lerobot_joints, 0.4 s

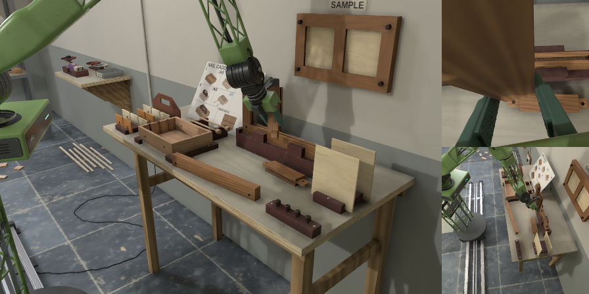R joints 2 50 110 -52 -19 13, 948 25 165, 52 23 -82, 58 -80 15, 44. Torso joints 816. Base. Camera 512 -1160 609, 18 90 -39, 98 -21 -3
{"j1.pos": 2.3, "j2.pos": 50.4, "j3.pos": 109.6, "j4.pos": -51.5, "j5.pos": -18.8, "j6.pos": 13.1, "grip.pos": 42, "t1.pos": 815.6, "forward.pos": 0.0, "left.pos": 0.0, "turn_left.pos": 0.0}

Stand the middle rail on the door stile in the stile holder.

{"j1.pos": 1.6, "j2.pos": 51.5, "j3.pos": 110.1, "j4.pos": -42.8, "j5.pos": -28.9, "j6.pos": 16.9, "grip.pos": 33, "t1.pos": 815.7, "forward.pos": -0.1, "left.pos": 0.2, "turn_left.pos": 0.0}
